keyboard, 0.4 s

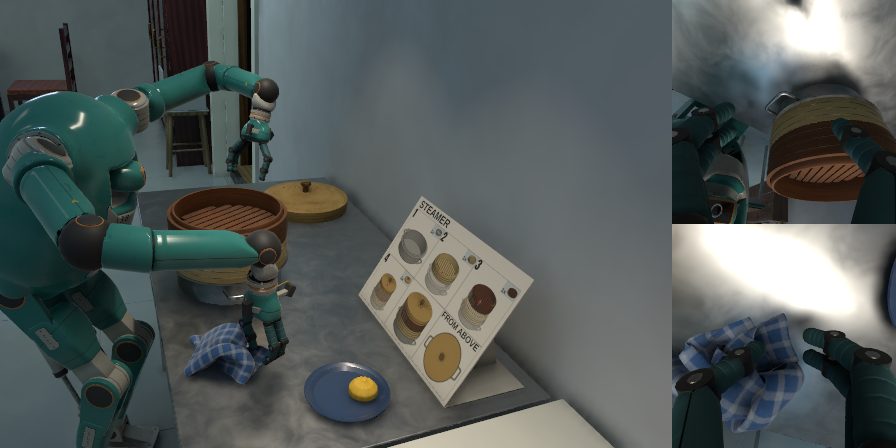R -113 722 929, -1 100 0, 74 1 -67, 36, tips 0 -27 146, 12 26 147, -12 26 147. L -227 548 1520, -20 93 -32, 86 1 -52, 92, tips 0 55 146, 12 -54 147, -12 -54 147. Base. Camera 764, 2 42 91, 100 -6 0

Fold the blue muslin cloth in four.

R> a4 f16 w4 i1 q6 j1
